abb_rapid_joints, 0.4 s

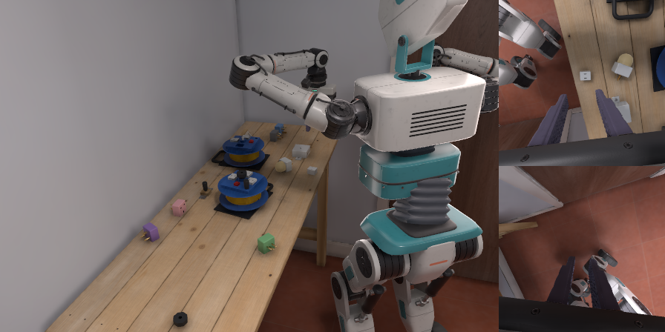R joints 79 64 -61 131 -81 108 127, 329 -259 160, 0 0 -100, -87 -50 0, 25. L joints 122 48 -106 124 113 -86 32, 350 178 186, -1 0 -100, 64 77 0, 49. Torso joints 319. Base. Camera -960 733 794, 86 -19 -47, -25 -97 -7
T_ROB_R: MoveAbsJ [79.5,64.4,-61.2,130.9,-80.6,107.7,127.1], vmax, fine, tool0;
T_ROB_R: g_MoveTo 24.7;
T_ROB_L: MoveAbsJ [122.5,47.6,-105.6,123.5,113.1,-86.1,32.3], vmax, fine, tool0;
T_ROB_L: g_MoveTo 49.3;
Set_torso [318.6];
Set_base [0.0,0.0,0.0];

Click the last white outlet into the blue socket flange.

T_ROB_R: MoveAbsJ [79.5,64.3,-61.2,130.8,-80.5,107.7,127.1], vmax, fine, tool0;
T_ROB_L: MoveAbsJ [115.4,48.3,-111.3,126.6,102.5,-78.8,26.7], vmax, fine, tool0;
T_ROB_L: g_MoveTo 49.4;
